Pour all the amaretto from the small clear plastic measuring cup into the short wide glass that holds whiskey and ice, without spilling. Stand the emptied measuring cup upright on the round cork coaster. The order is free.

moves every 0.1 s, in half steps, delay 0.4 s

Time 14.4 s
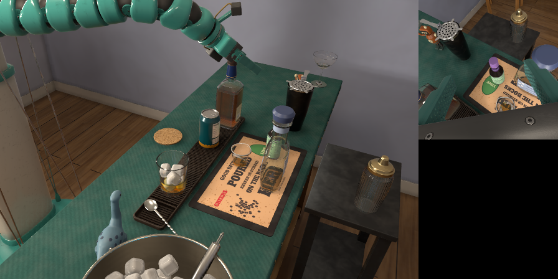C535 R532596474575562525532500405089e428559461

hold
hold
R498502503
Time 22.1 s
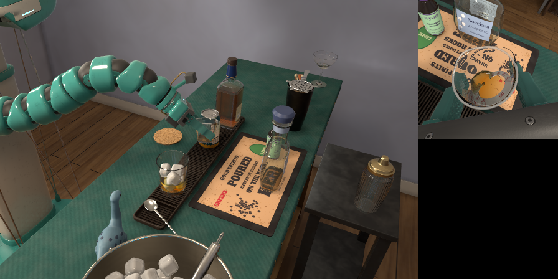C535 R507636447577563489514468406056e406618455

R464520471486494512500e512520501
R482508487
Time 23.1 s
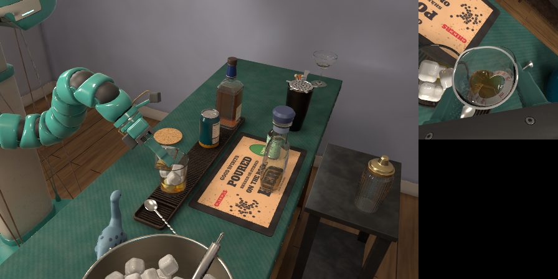C535 R482642423568568474522447418056e407634466

hold
hold
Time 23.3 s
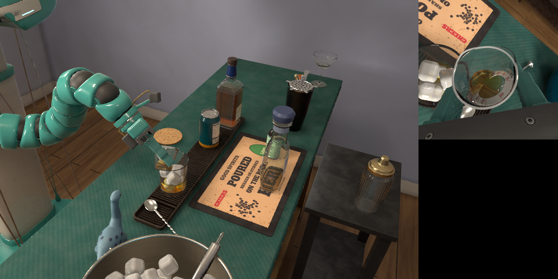C535 R482642423568568475522447418056e407635466

hold
hold
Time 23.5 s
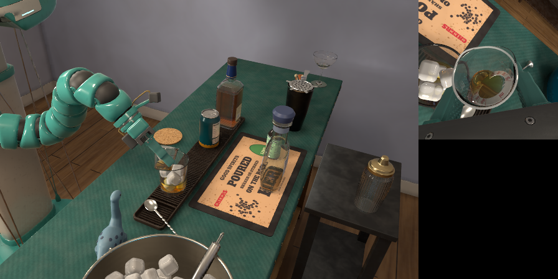C535 R482642423568568474522447418056e407635467

hold
hold
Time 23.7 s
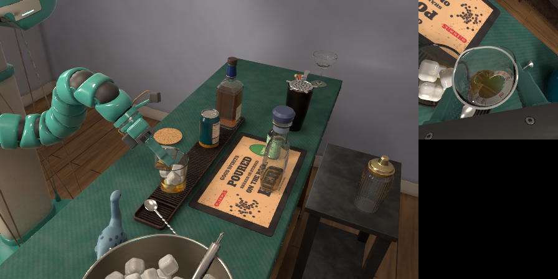C535 R482642423568568474522447418056e407635467

R502498504492490504500
R505498506483482510500e509500492
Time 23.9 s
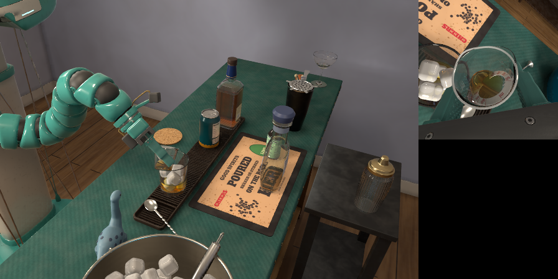C535 R482642423568568474522447418056e407635466

R507498508479478512500
R508498509476476512500
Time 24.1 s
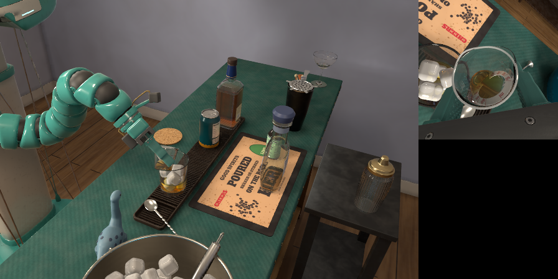C535 R482642423568568474522447418056e407635466

R508498506476474512500
R510498507476472512500
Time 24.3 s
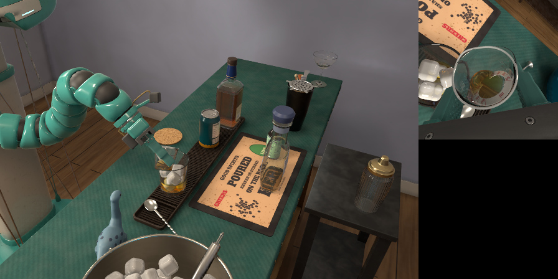C535 R482642423568569475525446420056e407634466

R511500508476472512500
R508500509474472511500
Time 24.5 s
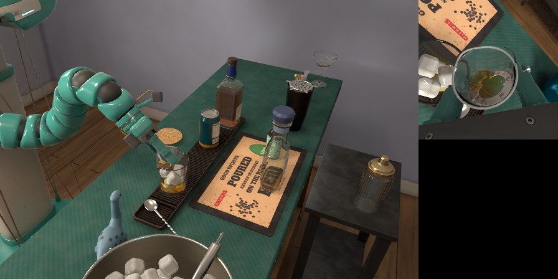C535 R483642424567570475534441427056e408634465

R507498508476474509500
R505498506478476509500
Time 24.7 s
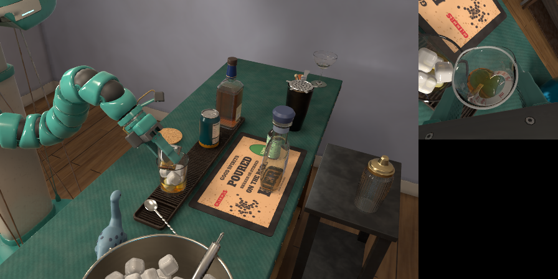C535 R484642424566570475543437436056e408633464

R505498506480478507500
R504498508481478506500
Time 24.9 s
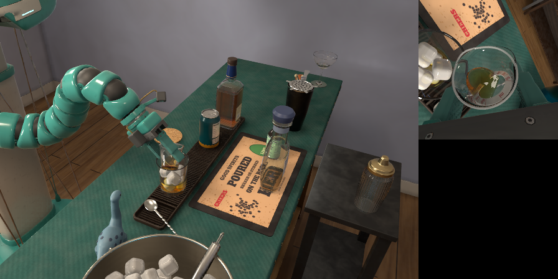C535 R485642424566571476550434444056e408632463

R504496508482480504500e504504501
R504496505482482504500e509508504
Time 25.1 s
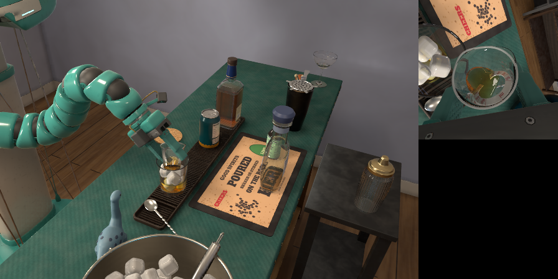C535 R486642425565572475560431458056e408632463

R505498506482484504500
R504498508483484503500
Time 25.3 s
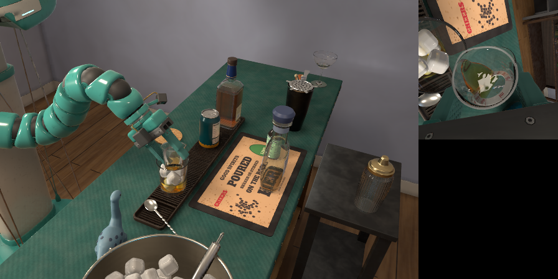C535 R487642425565572476565431469056e408631462

R502496507481484499500e504516515
R502496507481484496500
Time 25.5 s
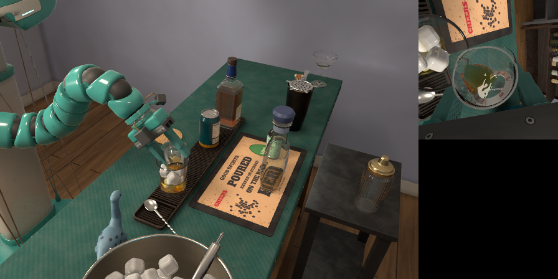C535 R487642426566571476568430478056e408631463

R505498506479486495500
R504496508480486493500
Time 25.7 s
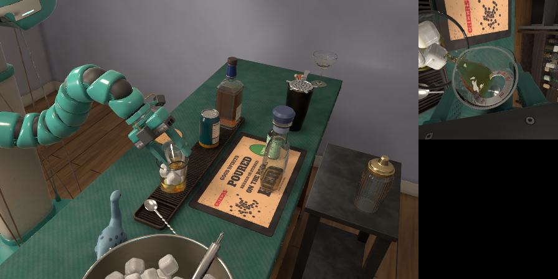C535 R488642426566571475570430487056e409632464

R504496508479488492500
R503496510479488492500e507534528
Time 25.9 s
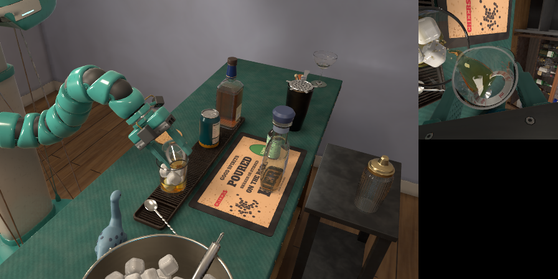C535 R488642427567570475571430494056e409633465

R503496510477488491500
R501494508476488489500
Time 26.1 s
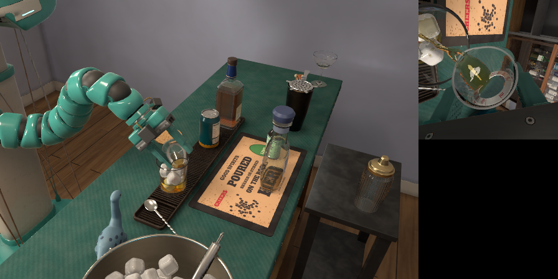C535 R489642427571566474569428505056e409635468

R502494511472488487500
R499492512472488484500
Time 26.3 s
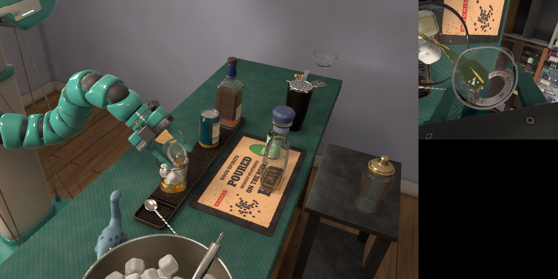C535 R489642428574562473567427514056e409638471

R499494512473490485500
R498494509478494489500
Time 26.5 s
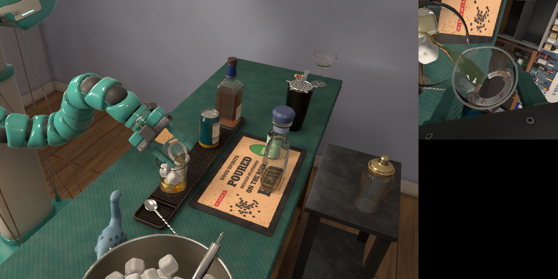C535 R490641428576558472564426521056e409642474

R498496506488498493500
R499498504
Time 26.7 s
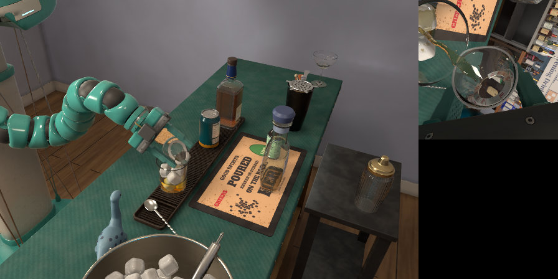C535 R490641429581551470558426533056e408645477

hold
hold
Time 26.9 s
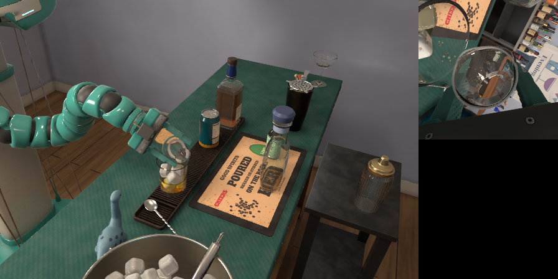C535 R490641430584545470554426541056e407649481

hold
hold
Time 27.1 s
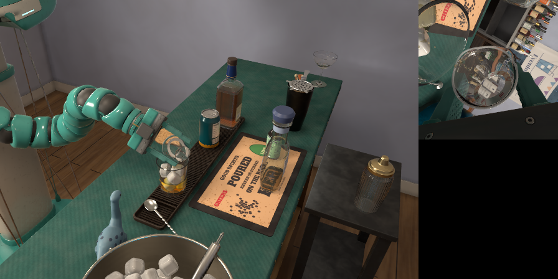C535 R490640431586539468550428547056e406651483

R499498504
hold
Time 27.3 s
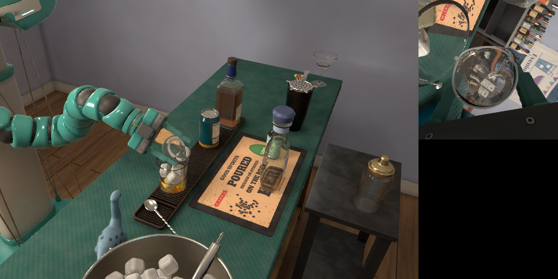C535 R490640431586539468550428547056e406651483

hold
R500496503
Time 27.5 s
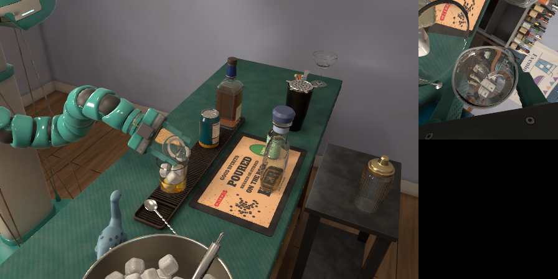C535 R490640431586539468550428547056e406651483

hold
hold
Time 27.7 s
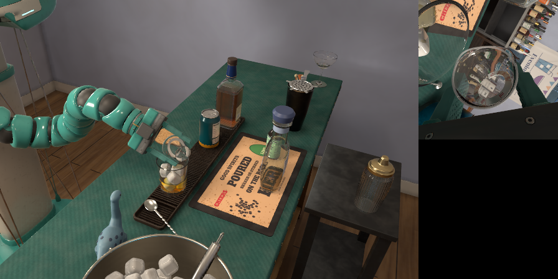C535 R490640431586539468550428547056e406651483

hold
R498496506514504495500
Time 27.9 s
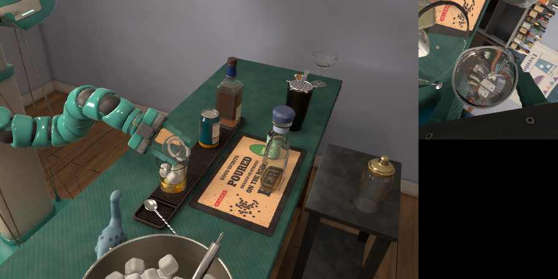C535 R490640431586539468550428547056e406651483

R497494508529508491500
R496494512544510490500e501490488
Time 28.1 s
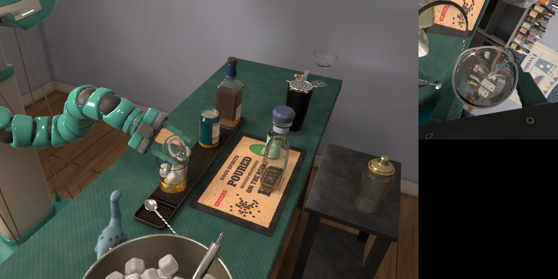C535 R490640431586539468550428547056e406651483

R496494519553512489500e501484486
R496494529556514492500e500480497
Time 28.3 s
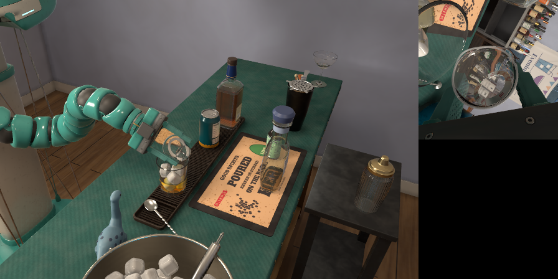C535 R490640431586539468550428547056e406651483

R495496536558516493500e504488501
R492496544558516493500e503492510
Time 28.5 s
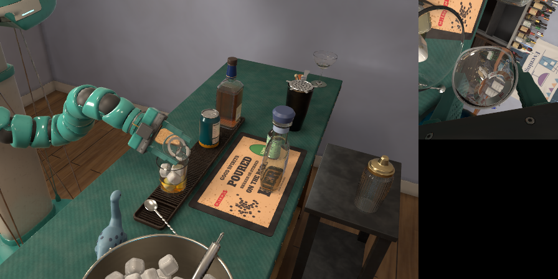C535 R490639431587540469549422538056e406650483

R490498550558518496500
R490502557557518497500
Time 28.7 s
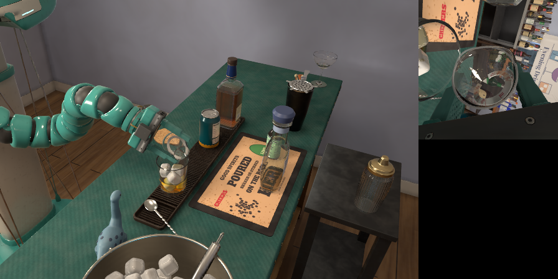C535 R489639433587542474547414520056e406649481

R489506562557518497500
R487508568556520499500
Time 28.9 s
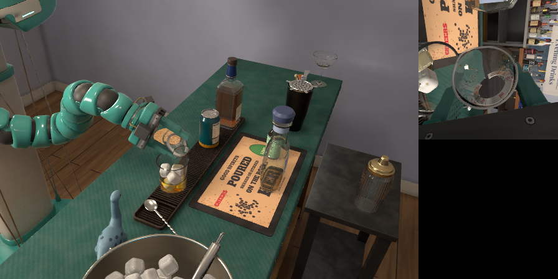C535 R489639435587544477546411504056e406647482

R487508575556522502500
R487512582556522502500
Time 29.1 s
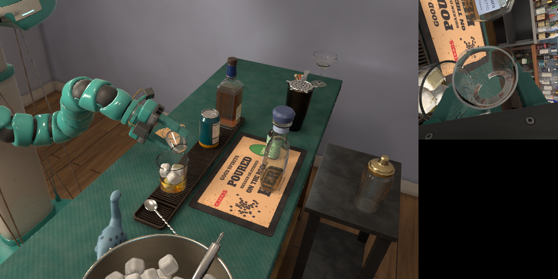C535 R488638440587546481543411482056e406646484

R485518588555522503500
R483526597555524506500
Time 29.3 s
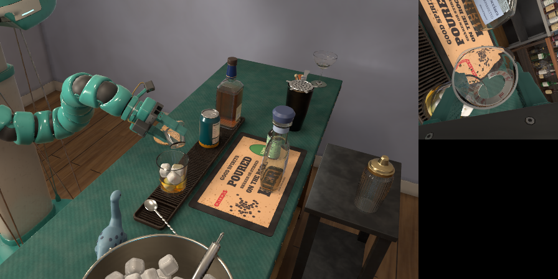C535 R487639447586549486539419456056e406644489

R481532603555524506500
R481540610552524506500
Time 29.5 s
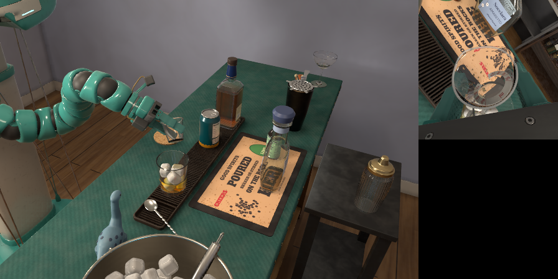C535 R485640455585552490535431437056e405642495

R480548615548524508500
R480558615541522508500
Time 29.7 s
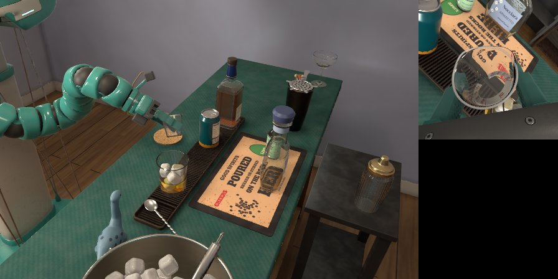C535 R484642461584553493531441425056e403641502

R480566605532518507500
R483566584522512504500
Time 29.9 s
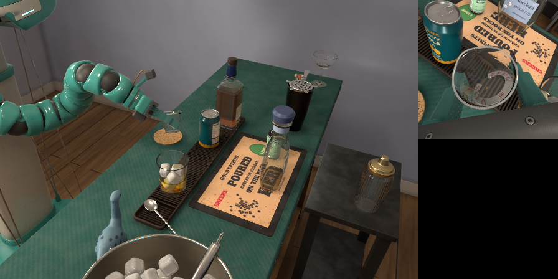C535 R482646474582557498522464410056e401641511

R486560562510506503500
R493552540
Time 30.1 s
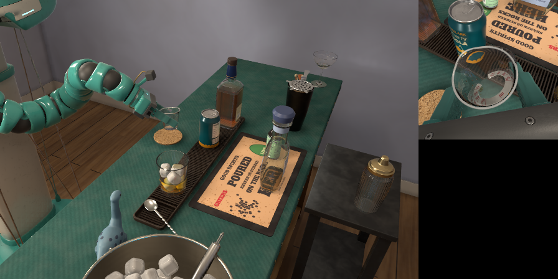C535 R480651486581559501515482403056e397642520

R495540524500500500500
R496522512
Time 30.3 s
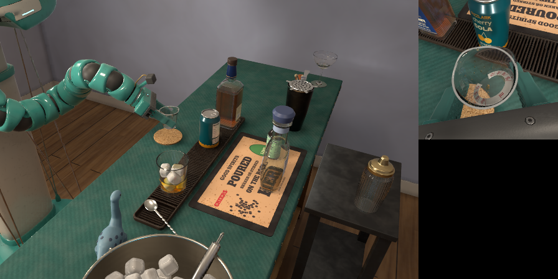C535 R478658497579561503508495401056e392645529

Re520558483
hold
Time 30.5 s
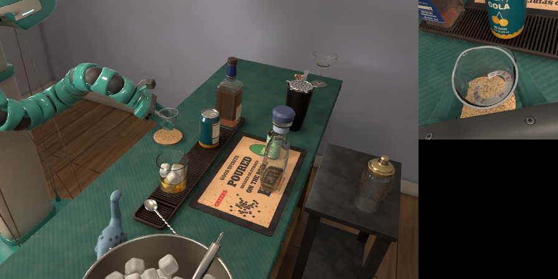C535 R476664504579561504506499400056e388649534

hold
hold
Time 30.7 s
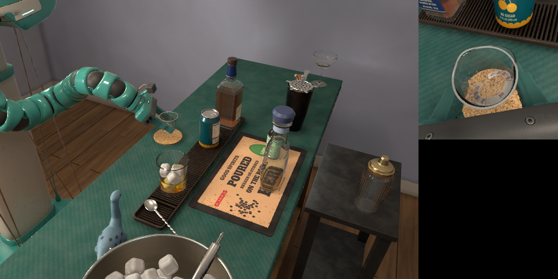C535 R476669506579561504506500400056e386652536

hold
hold
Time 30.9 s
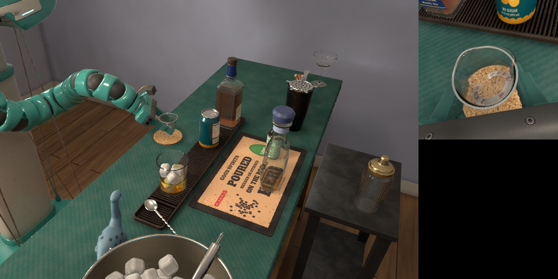C535 R476670507579561504506500400056e387656535

R499504502502502501500
R498508503
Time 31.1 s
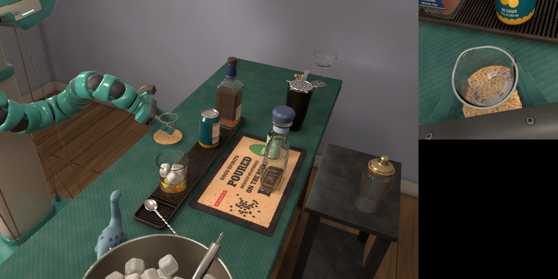C535 R476670507579561504505499400056e388660534

R498510503
R498510503
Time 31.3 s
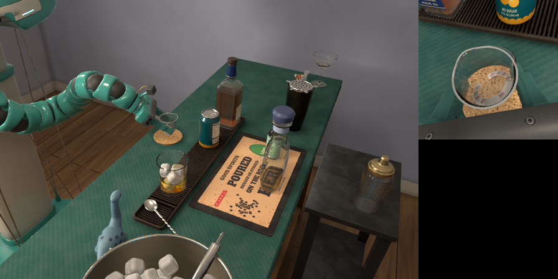C535 R476670507579561504506500400056e389660534

R498510503
R498508503
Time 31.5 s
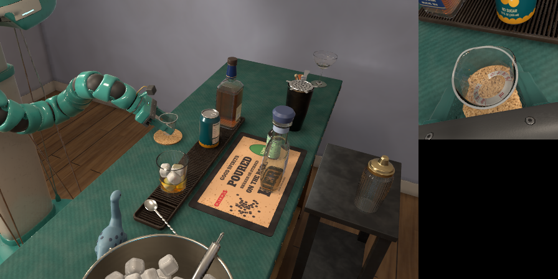C535 R476671507579562504505500400056e388660534

R498506503
R499506502
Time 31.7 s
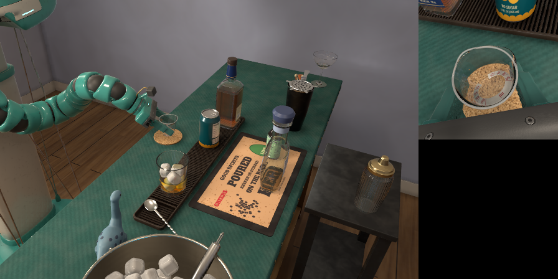C535 R476671507579562504505500400056e388660534

R499506502
R499506502
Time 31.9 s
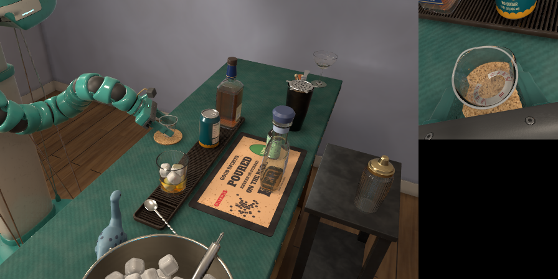C535 R476673507579562504505500400056e388661534

R499498502
hold
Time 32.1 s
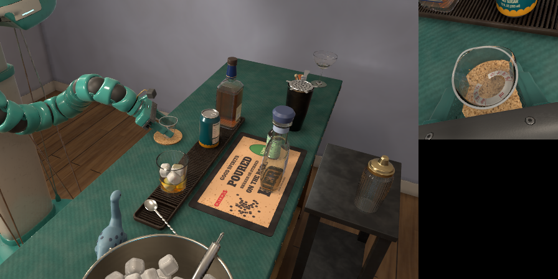C535 R476674507578562504505500400056e387662534

hold
hold
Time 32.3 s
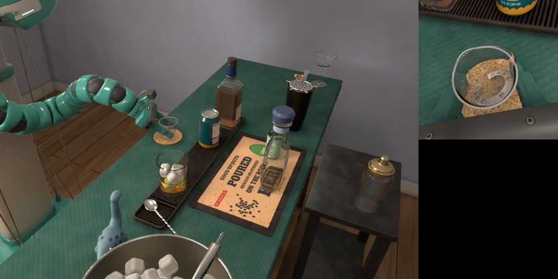C535 R476675507579562504505500400056e387662534

hold
hold
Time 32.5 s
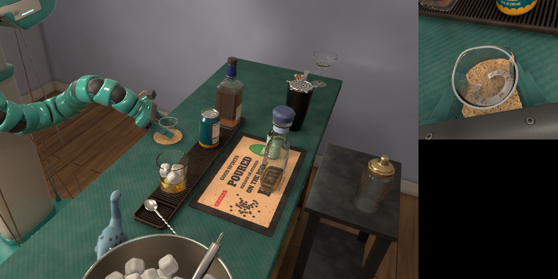C535 R476675508579562504505500400056e387662534

R499498502500500500529
hold
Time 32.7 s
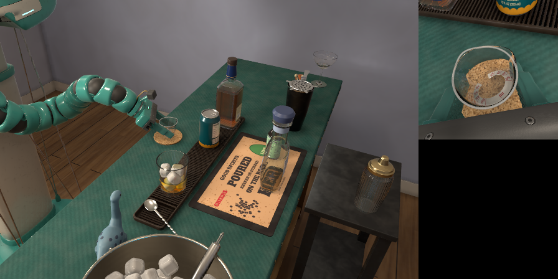C535 R476675507578562504505500400056e387662534

hold
hold
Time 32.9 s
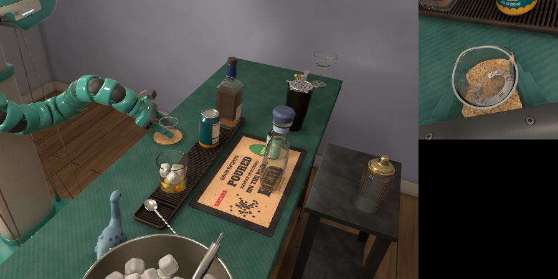C535 R476675507579562504505500400056e387662534

R497498500500500500525
R496484502
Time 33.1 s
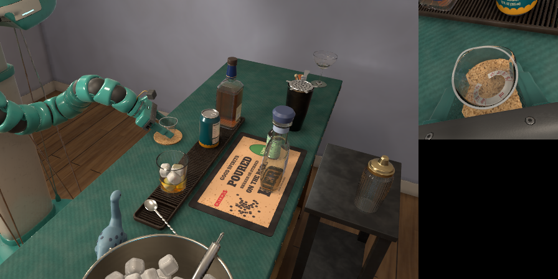C535 R476675508578562504505500400056e387662534

R493464502
R492442501
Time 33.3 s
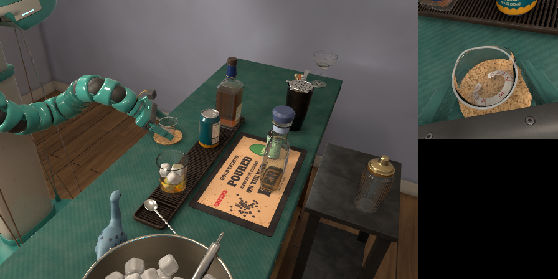C535 R476674507578562504505500400085e387662534

R490426500e515448506
R488416499e515426513
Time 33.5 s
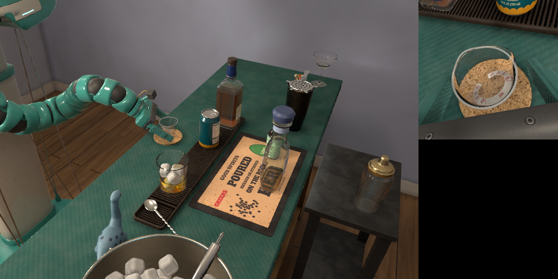C535 R476674507578562504505501400106e387662534

R487420500
R489432502
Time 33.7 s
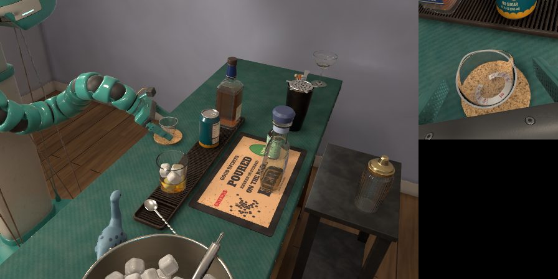C535 R475671508579562504505500400110e388660534

R490450500
R494472501
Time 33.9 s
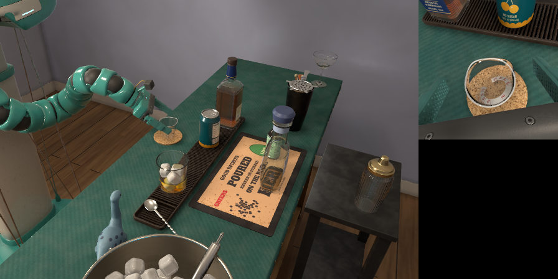C535 R474663507579562504505500400110e390655535

Re495484506
hold
